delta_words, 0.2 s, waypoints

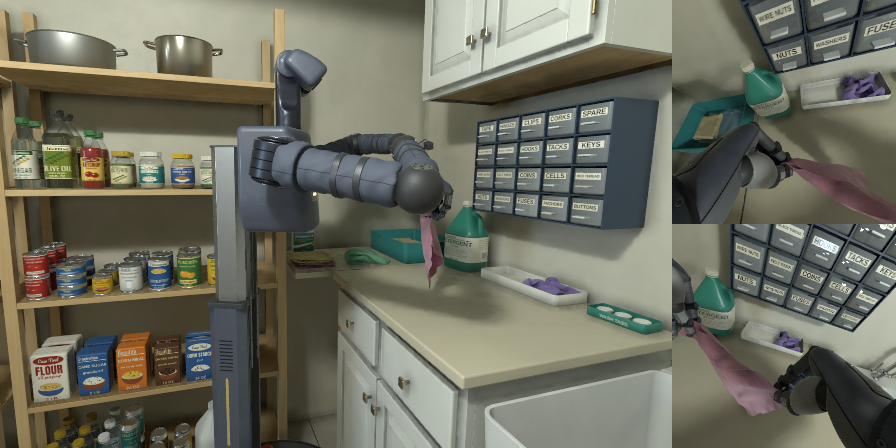R 284 115 1105, 1 95 31, 99 -5 13, 0, tips 15 40 125, 21 51 126, 4 47 126, -13 47 122, -27 49 109. L 291 113 1300, -2 95 -32, -71 -24 -66, 0, tips 14 -43 125, 22 -51 126, 4 -50 125, -13 -47 122, -27 -49 109. Base. Camera 1286, 0 13 99, 100 -1 0

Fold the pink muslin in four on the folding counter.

R left 4 near 1t501516494i499488496m501496498l500500500 L left 4 down 1 near 2 tipnear 1 ccw 4 tipleft 2 open 1t503483494i498510496m500504498r500500500l500500500 B500500500
